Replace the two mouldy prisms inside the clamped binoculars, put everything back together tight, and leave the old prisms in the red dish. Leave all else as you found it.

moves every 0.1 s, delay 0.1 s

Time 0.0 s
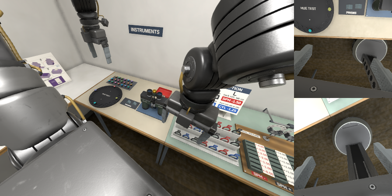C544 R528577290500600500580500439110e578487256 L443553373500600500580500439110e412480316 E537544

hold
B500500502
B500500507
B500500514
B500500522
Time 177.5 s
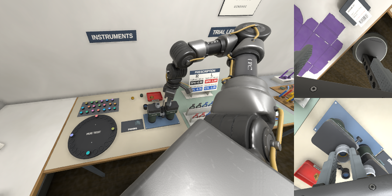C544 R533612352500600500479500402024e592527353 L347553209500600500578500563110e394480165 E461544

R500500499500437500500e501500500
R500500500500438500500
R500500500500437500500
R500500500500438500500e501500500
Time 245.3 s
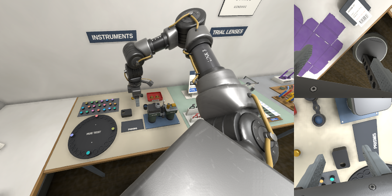C544 R480618360501600500517500401070e532523362 L347553209500600500578500563110e394480165 E461544

R460538505e456526498
R468538504e464525497
R477535503
R487528503
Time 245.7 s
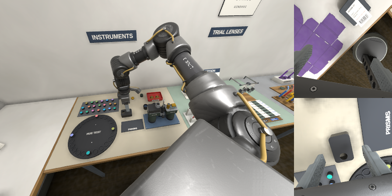C544 R464632361500600500517500401070e517533361 L347553209500600500578500563110e394480165 E461544

R495520502
R499511501
hold
hold
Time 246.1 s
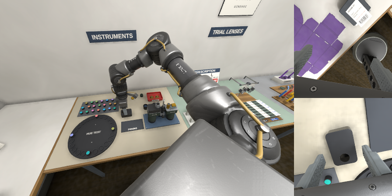C544 R462640362500600500517500401070e514537361 L346553209500600500578500563110e394480165 E461544

hold
R500507501500499500500
R501515501
R501522500
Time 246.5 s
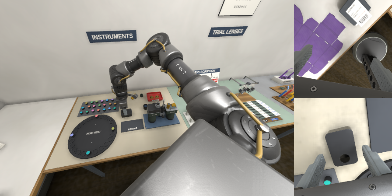C544 R462642362500600500518500402070e514539361 L347553209500600500578500563110e394480165 E461544

R500523500
R500519500
R500513500
R500506500e502510502
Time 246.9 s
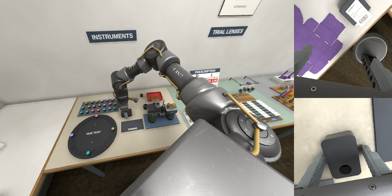C544 R462650362500600500518500402070e512545361 L347553209500600500578500563110e394480165 E461544

Re505509503
hold
hold
R500500500
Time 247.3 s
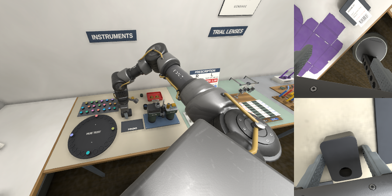C544 R462651362500600500518500402070e513547362 L347552209500600500578500563110e394480165 E461544

R500500500500500500460
R500500500500500500460
R500500500500500500460
R500500500500500500460
R500500500500500500490
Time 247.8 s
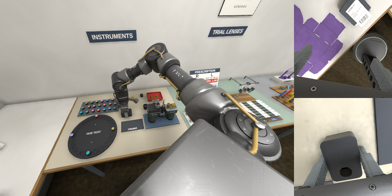C544 R462651362500600500518500402053e513547362 L347553209500600500578500563110e394480165 E461544

R500500500500500500490
R500500500500500500490
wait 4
R501491500
R503479499
R508465499
R516456498
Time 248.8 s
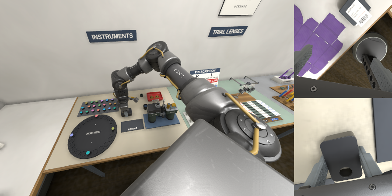C544 R463645362500600500518500402053e516542362 L347553209500600500578500563110e394480165 E461544

R524451497
R529452497
R534456497
R537457496
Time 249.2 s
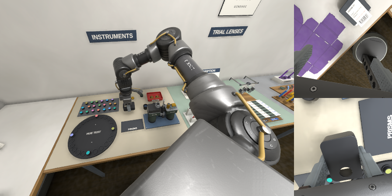C544 R472626361500600500518501402053e530529363 L347553209500600500578500563110e394480165 E461544

R539460496
R541461495e545474495
R543463495e547476493
R545465495e549480491
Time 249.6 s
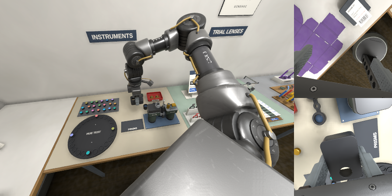C544 R488610359499600500518501402053e549519362 L347553209500600500578500563110e394480165 E461544

R547468495
R549471495e552485485
R551475495e552486482
R552479494e553493482
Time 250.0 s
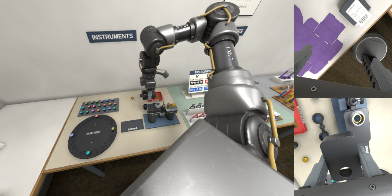C544 R507598357499600500518500402053e570513356 L347553209500600500578500563110e394480165 E461544

R554486494e555504483
R554495494e553509481
R549510495e546518485
R540524496e537527492
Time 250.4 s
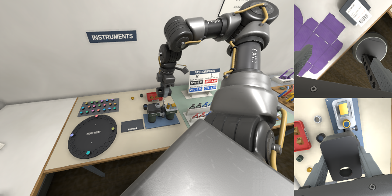C544 R529593355499600500518500402053e591517349 L347553209500600500578500562110e394480165 E461544

R527533497e524529499
R516535498
R507529499
R502520500
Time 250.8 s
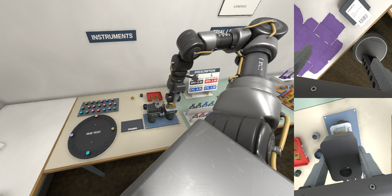C544 R539606353500600500518500402053e598527349 L346553209500600500578500563110e394480165 E461544

R500510500
hold
hold
hold
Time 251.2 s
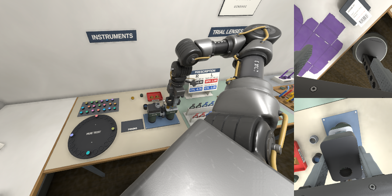C544 R539610354500600500518500402053e598528350 L346553209500600500578500563110e394480165 E461544

R500507499
R500515499500501500500
R500520499
R500520500
